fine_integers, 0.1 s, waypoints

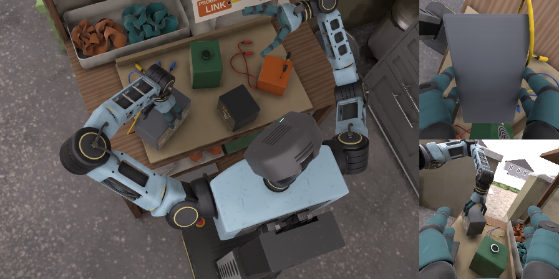R 494 -119 1229, -13 99 -11, 93 16 34, 112, tips 19 -66 131, 19 66 131, -19 66 131, -19 -66 131. L 416 197 1024, 1 0 -100, 82 57 0, 93, tips 19 54 131, 19 -55 132, -19 -55 132, -19 54 132. Base. Camera -107 299 2285, 29 -16 -94, -31 -95 7
49396,-11942,122903,-9687,-15939,-13067,11170,1859,-6586,13115,1857,6568,13122,-1857,6568,13122,-1857,-6570,13121,41583,19740,102353,14559,27774,24,9281,1863,5378,13115,1857,-5523,13175,-1857,-5503,13180,-1857,5424,13196,0,0,0

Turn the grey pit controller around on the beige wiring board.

49282,-12005,122941,-9675,-15947,-13087,11170,1859,-6583,13116,1857,6567,13123,-1857,6567,13123,-1857,-6567,13123,40434,22011,102353,3205,31230,-40,7809,1859,1414,12736,1857,489,11981,-1857,408,11987,-1857,-450,12000,17,88,6
